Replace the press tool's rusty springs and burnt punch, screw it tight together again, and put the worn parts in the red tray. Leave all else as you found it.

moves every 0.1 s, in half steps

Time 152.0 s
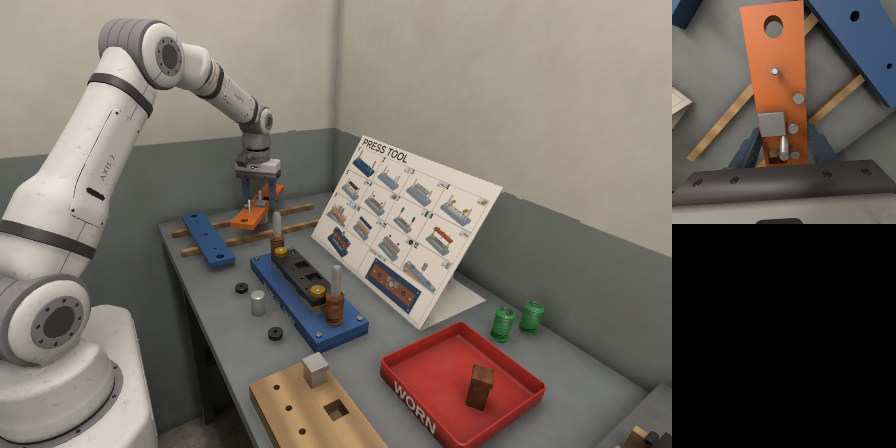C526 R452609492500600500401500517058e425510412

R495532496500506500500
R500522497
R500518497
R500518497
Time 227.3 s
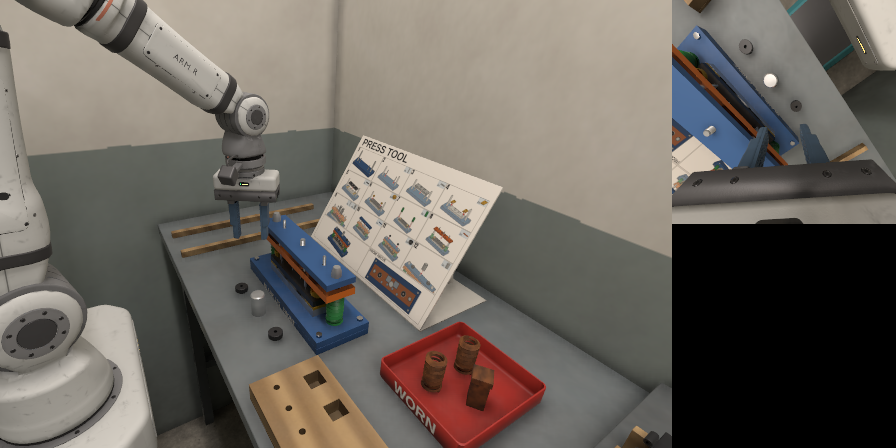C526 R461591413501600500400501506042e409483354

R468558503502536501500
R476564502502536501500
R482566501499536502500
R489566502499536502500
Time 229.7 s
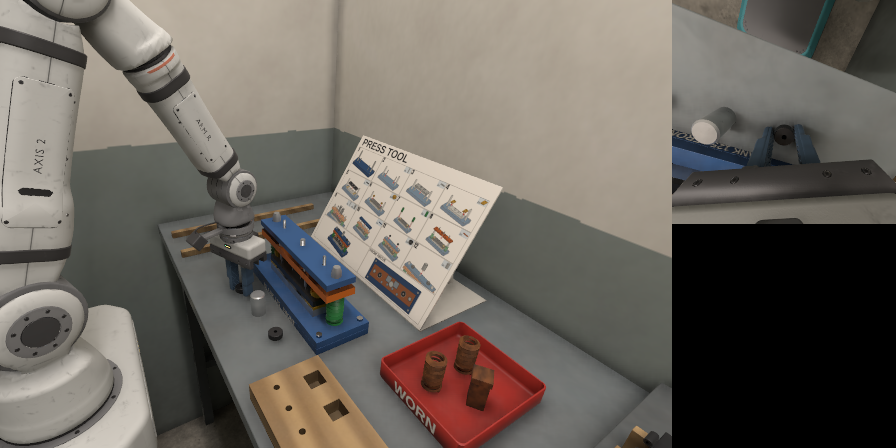C526 R455622413500600500417500555026e422488371

hold
hold
hold
hold
R500478500500496500500
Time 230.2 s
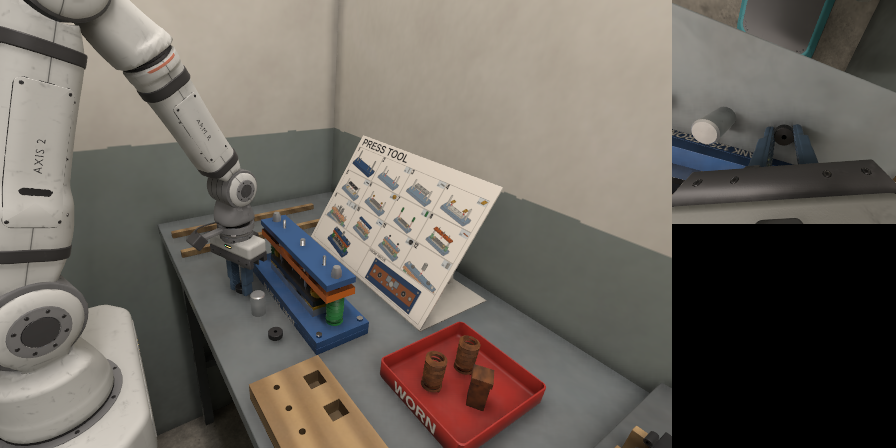C526 R455622413500600500417500555025e422488371

R500454500500490500500
R500428500500488500500
R500412503500488500500
R500400503500488500500
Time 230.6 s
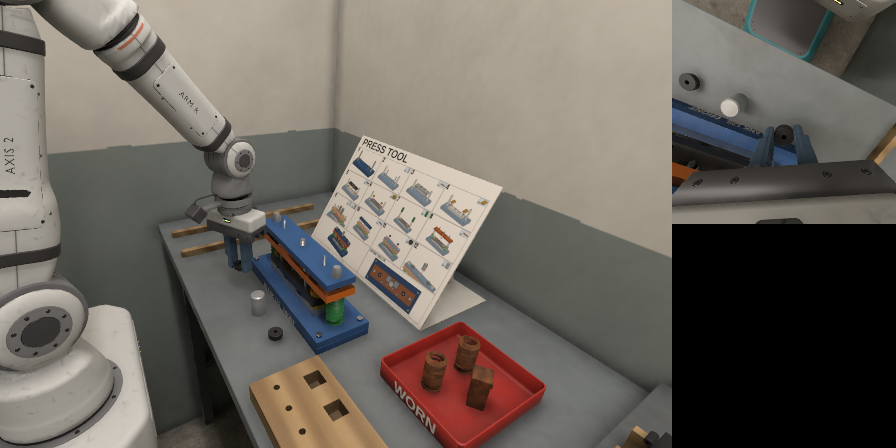C526 R455605414500600500412500548025e415484362

R500394503499488502500
R501390506499488502500
R502390507500488500500
R501390508500488500500
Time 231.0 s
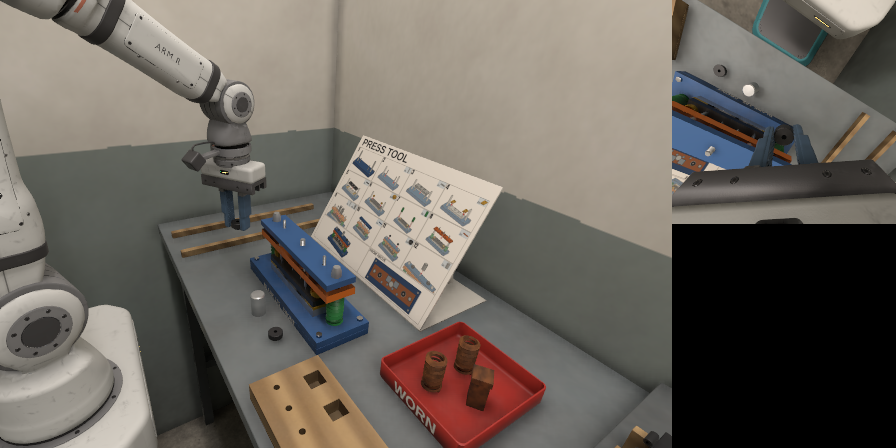C526 R455585415500600500409500541025e406483350

R503392510500488500500
R503392512500488500500
R504392515500488500500
R506392519499488502500
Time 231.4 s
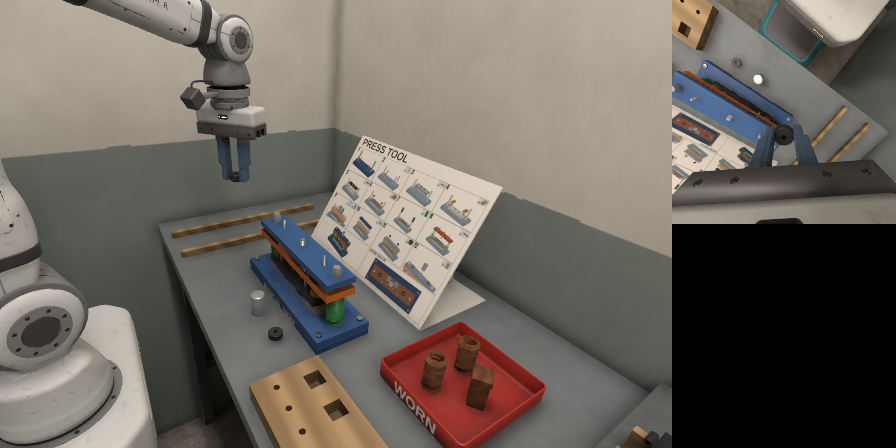C526 R456559417500600500405500531025e402483345

R509394524499488502500
R516398529500488500500
R523406537500488500500
R535432541500488500500
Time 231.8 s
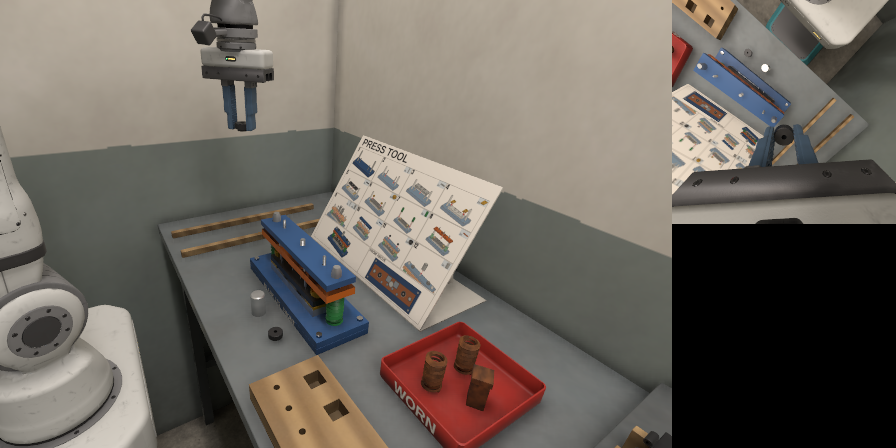C526 R460537424500600500403500523025e404483348

R549468541500490500500
R557514530500490500500
R559554518500488500500
R548584508501488498500
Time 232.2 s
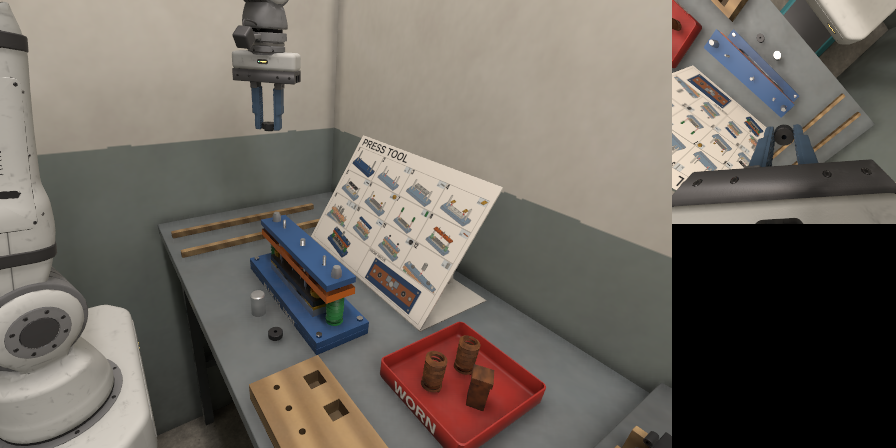C526 R471542429499600500401499514025e412484358

R536600502500488497500
R523606499500488497500
R516608499500488500500
R508604499500490500500
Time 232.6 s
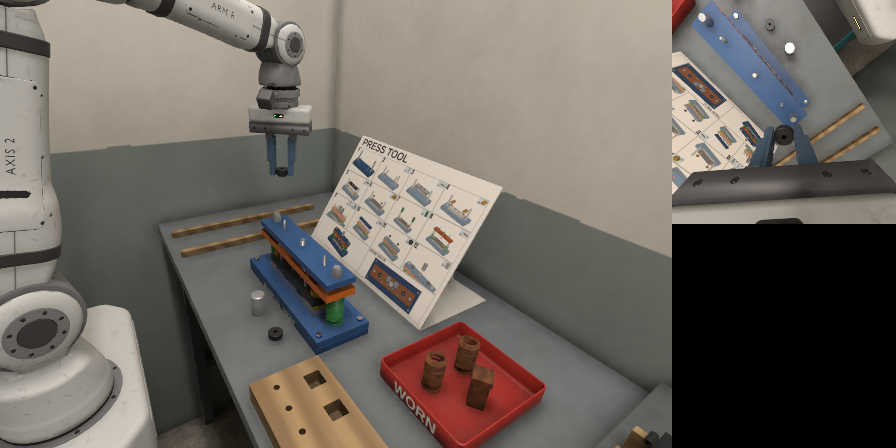C526 R476565430500600500400500506025e416485362

R506598499500490500500
R503576500501488498500
R501552498501488498500
R498526499
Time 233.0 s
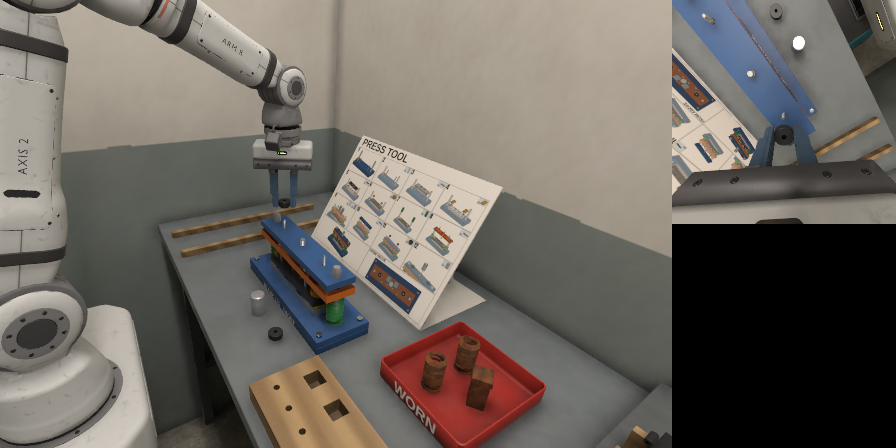C526 R477580429500600500400500498025e420486365

R500510500500498500500
R500502500
hold
hold
hold
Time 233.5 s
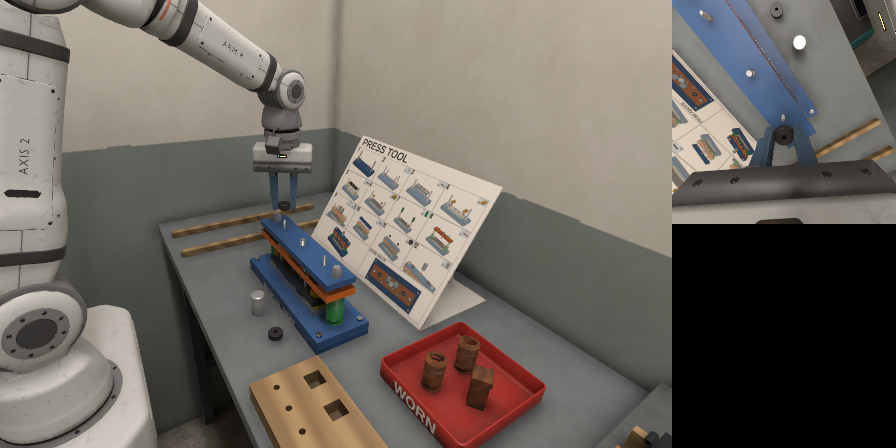C526 R477581429500600500400500497025e420486366

R500510493
R501520486
R500520487
R499512494
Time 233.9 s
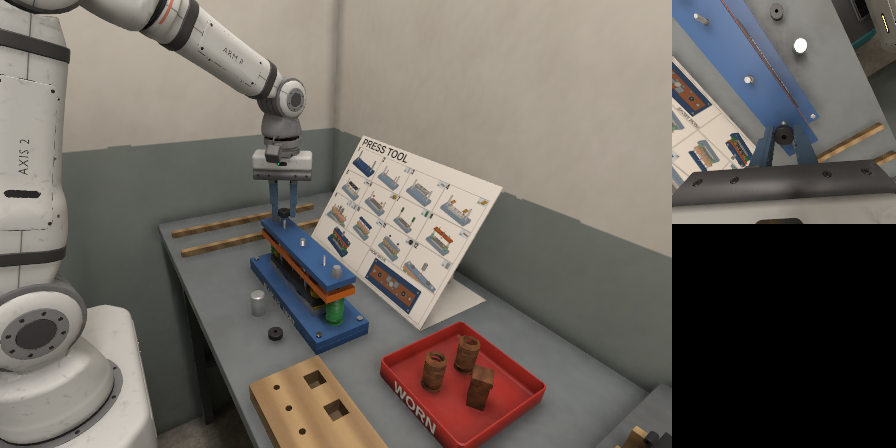C526 R477584427500600500400500497025e420486366

R501508498
R500508500
R500510500
R500512500
